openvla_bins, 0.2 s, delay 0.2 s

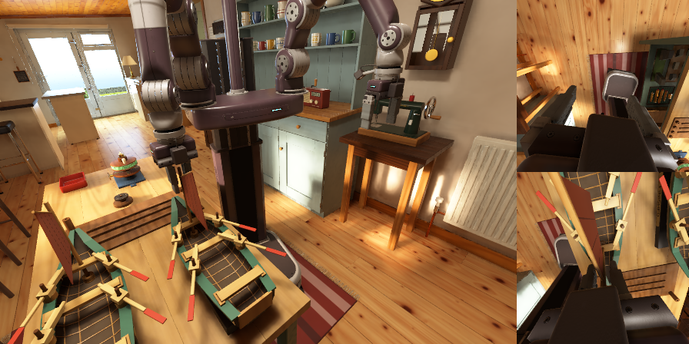R -197 34 603, 5 89 46, -81 31 -50, 26. L 369 -154 711, 6 89 46, -91 23 -34, 94. Base. Camera 519, -6 -89 -46

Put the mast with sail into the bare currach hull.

127 120 124 128 128 128 72 128 128 128 128 128 128 255 128 128 128
